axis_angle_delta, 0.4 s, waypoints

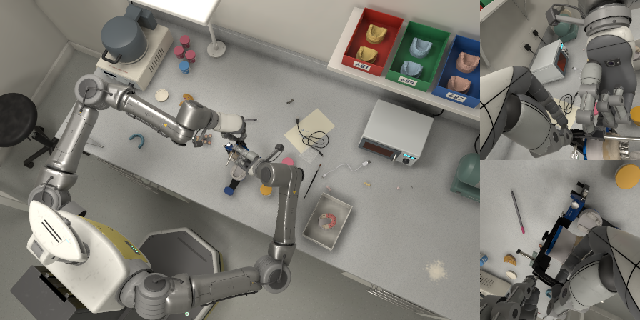R 623 -106 265, 0 100 -5, 0 -5 -100, 0, tips 18 41 122, 19 60 124, 7 49 67, -11 47 60. L 657 -102 292, 4 -6 -100, -67 74 -7, 0, tips 17 -39 134, 18 -61 135, 7 -48 68, -11 -47 60. Base. Camera 359 -541 1599, 17 28 -95, 61 -78 -12

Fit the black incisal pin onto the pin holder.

right position: 0.0 0.0 0.0; rotation: -0.64 -0.76 0.05 0.1; gripper: 0.0; thumb: 0.0 0.8 -0.3; index: 0.1 -0.7 -0.3; middle: 0.0 0.0 0.0; ring: 0.0 0.0 0.0
left position: 0.1 0.0 -0.2; rotation: 0.59 -0.75 0.29 2.2; thumb: 0.0 -0.9 -0.3; index: 0.1 0.9 -0.3; middle: 0.0 0.0 0.0; ring: 0.0 0.0 0.0
base: 0.0 0.0 0.0
